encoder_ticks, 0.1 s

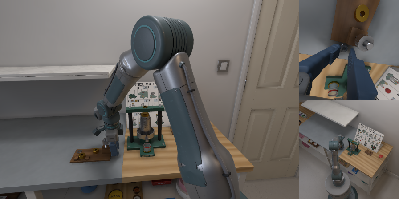R joints -36 21 114 -12 36 135, 467 280 30, 21 0 -98, 98 1 21, 26. Torso joints 71. Base. Camera -180 167 515, 93 -8 -35, -9 -100 -1
1638,2286,3348,1910,2452,3583,26,71,0,0,2048

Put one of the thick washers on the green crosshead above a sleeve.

1639,2294,3357,1906,2437,3586,26,71,0,0,2048
